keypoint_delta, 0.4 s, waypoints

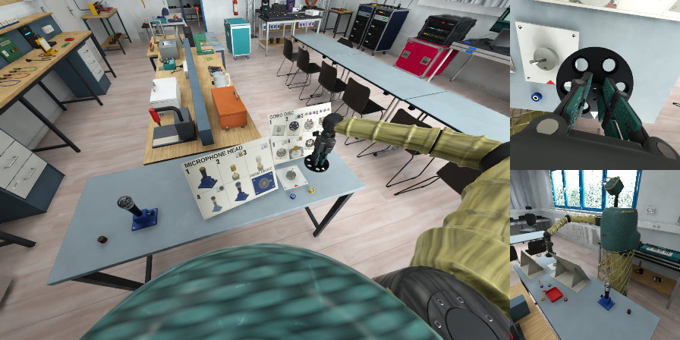R 336 665 628, 0 100 0, 99 0 16, 21. Base. Head -10 50. Camera 1656, 0 77 64, 100 0 0

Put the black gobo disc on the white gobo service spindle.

R372514483522500505481499493 B500500500
